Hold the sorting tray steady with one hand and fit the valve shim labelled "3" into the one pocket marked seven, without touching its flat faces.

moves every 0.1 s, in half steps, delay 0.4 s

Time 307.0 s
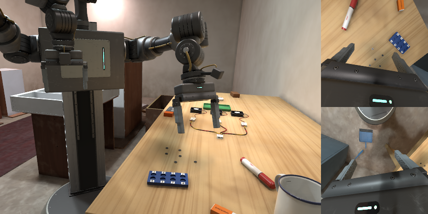C515 R421540433500600500590500543110e366454407 L529558393514594469410500457110e533490473

R547516465514534490500 L500566500500500500460
R548516463515536489500 L501550498500500500463
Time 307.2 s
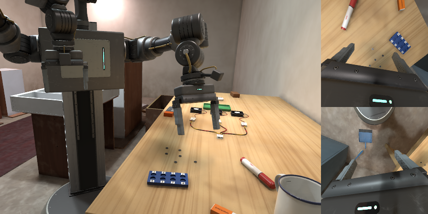C515 R422540432501600502592498540096e366456406 L529560393514594469410500457099e533491473

R550516464515536489500 L500532500
R548516463515536489500 L500514500
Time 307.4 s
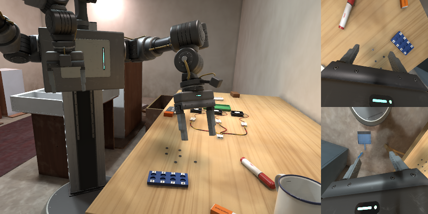C515 R425541430504600505595494532070e365459404 L529567393515594469410501457070e533495472

R548516463515536489500
R548516463515536489500
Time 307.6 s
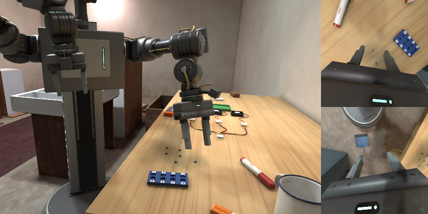C515 R430543426508599510598490519070e365463401 L529573393515594469410500457041e533498472

R551516463517536487500
R550516462517536487500
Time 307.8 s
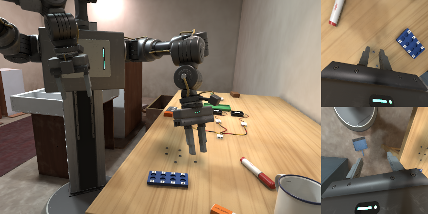C515 R435544423514598514599485506070e365467399 L529576393515594469410500457026e533499472

R550514462514536488500
R550514462514536488500
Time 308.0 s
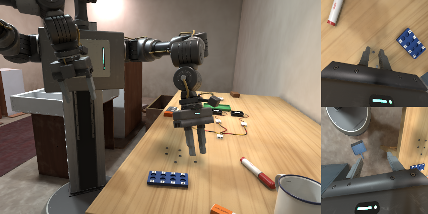C515 R440546419519597517598482493070e365472397 L529576393515594469410500457026e533499472

R550514462515536489500
R548516460515538489500
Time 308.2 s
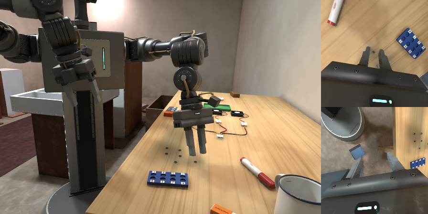C515 R445548415525595520596479480070e365476396 L529576393515594469410500457026e533499472

R551514460515538489500
R550514462515536489500
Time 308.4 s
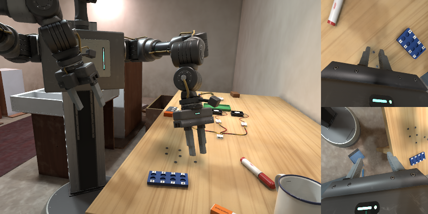C515 R450549411532592521591476467070e366480395 L529576393515594469410500457026e533499472

R551514460515536486500
R549514459515536486500
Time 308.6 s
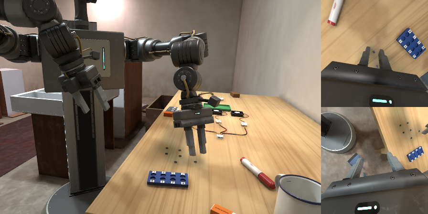C515 R455550407538590522585475454070e366484394 L529576393515594469410500457026e533499472

R549514459515536489500
R549514459515536489500
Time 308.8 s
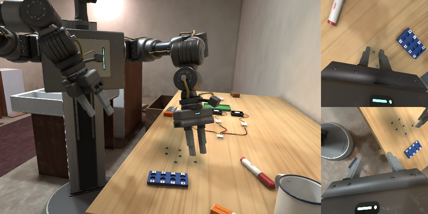C515 R460552403544587522578475442070e368488393 L529576393515594469410500457026e533499472

R549516459515536489500
R547514458515536489500
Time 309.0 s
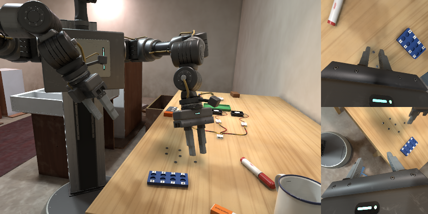C515 R465554399550584520569476432070e368492392 L529576393515594469410500457026e533499472

R549512459515536489500
R549514459515538489500
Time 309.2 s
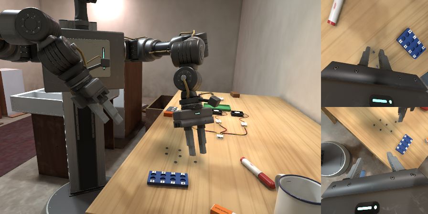C515 R470555395555581519559478422070e370496392 L529576393515594469410500457026e533499472

R549514459514538488500
R547514458514536488500
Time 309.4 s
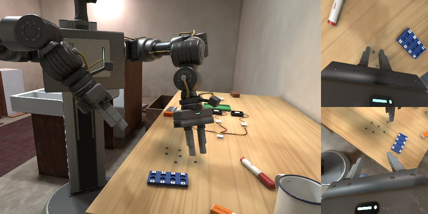C515 R475557390561578516548480415070e372500392 L529576393515594469410500457026e533499472

R546516457515536489500
R547518455515536489500
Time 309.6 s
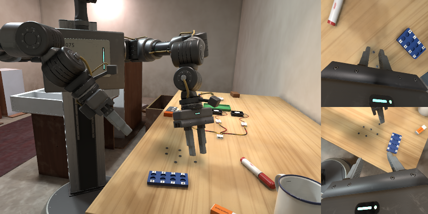C515 R480558386565575512536484408070e374504392 L529576393515594469410500457026e533499472

R547524458514536488500
R537544465511530491500
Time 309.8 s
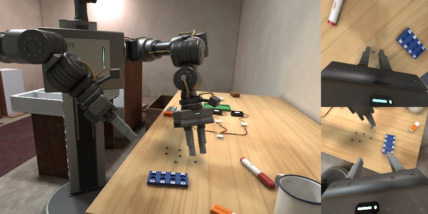C515 R484559382569572507523487404070e377507393 L529576393515594469410500457026e533499472

R523562477507520493500
R511558488503510495500
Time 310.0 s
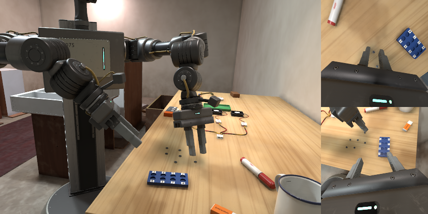C515 R489561378572569503511492401070e380511394 L529576393515594469410500457026e533499472

R505540496
R500518500
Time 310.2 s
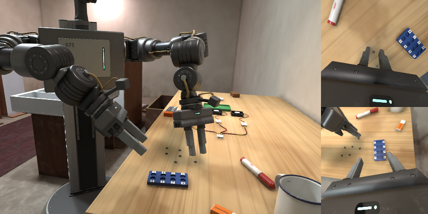C515 R494564373575566497499497400070e383515395 L529576393515594469410500457026e533499472

hold
hold
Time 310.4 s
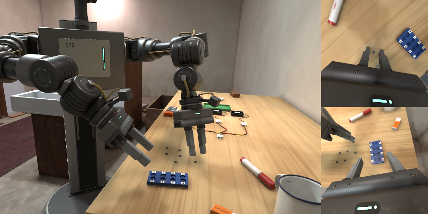C515 R496571371576565494493500400070e384520396 L529576393515594469410500457026e533499472

hold
R503506500 L499506502
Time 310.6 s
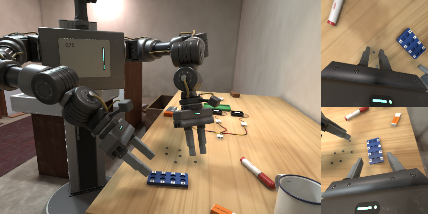C515 R496574371576564494492500400070e385522397 L529576393515594469410500457026e533499472

R506512499 L499514502
R512522501 L499524502
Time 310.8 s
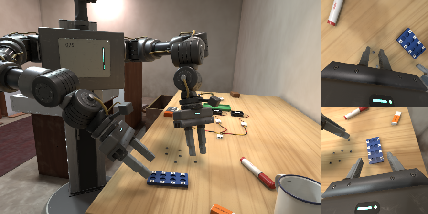C515 R496574371577564494492500400070e384522396 L529576393515594469410500457026e533499472

R514526498 L497528500
R513524499 L497524500
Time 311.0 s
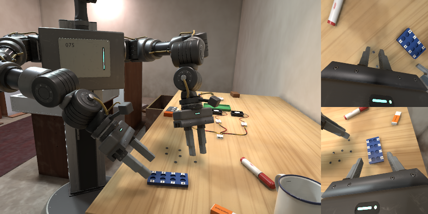C515 R496574371577564494492500400070e385522397 L529576393515594469410500457026e534500472

R508518499 L499516502
L499508502
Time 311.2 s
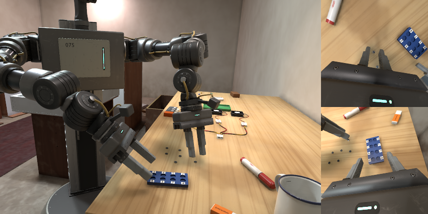C515 R497576371576564494492500400070e386523397 L529579393515594469410500457026e534501472

hold
hold
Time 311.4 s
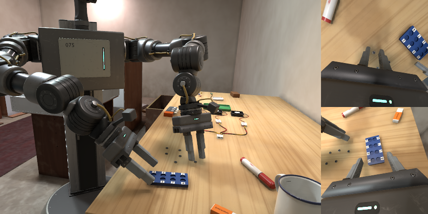C515 R498579371576564494492500400070e388524398 L528581393515594469410500457026e534503471

L500500500
R500500500 L500502500
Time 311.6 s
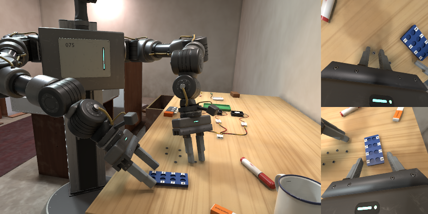C515 R499580371576564494492500400070e389525399 L528582393515594469410500457026e534503471

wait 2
L501502498
R500500500502500501475 L502502497499500502483
hold
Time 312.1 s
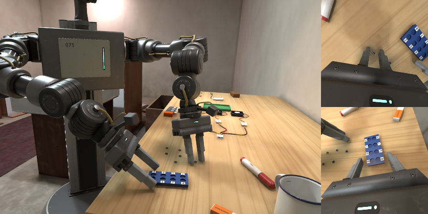C515 R499580371576564494492500400070e389525399 L528582393515594469410500457026e534504471

L502502497
hold
L500502497500500500497
